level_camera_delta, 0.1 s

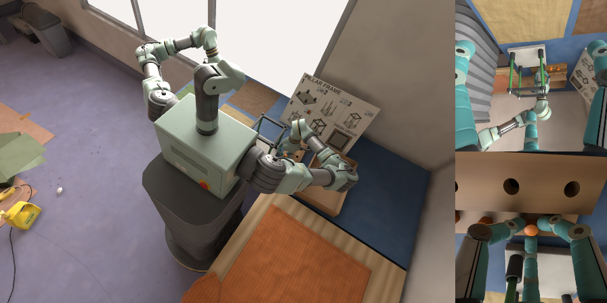R 386 1048 646, 0 100 0, -85 0 -53, 21, tips 0 -18 146, 16 9 147, -16 9 147. L 39 825 914, 38 84 -39, 33 27 91, 142, tips 0 82 147, 71 -41 147, -71 -41 147. Base. Camera 1875, 6 85 53, 100 -7 0

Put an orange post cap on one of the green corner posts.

R500501500500500500496t500503500i496498500m500500499 L500500500 B500500500
